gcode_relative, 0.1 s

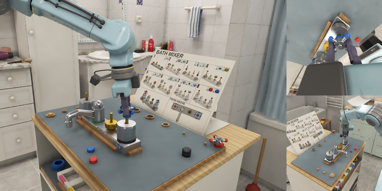R 570 -58 946, 10 -10 -99, -72 -69 0, 27. Base. Camera 188 -541 1179, 64 70 -30, 75 -66 4

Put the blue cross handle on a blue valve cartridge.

G91 G1 X-0.1 Y-0.1 Z-5.3 A0.0 B0.0 C0.0 S0.0
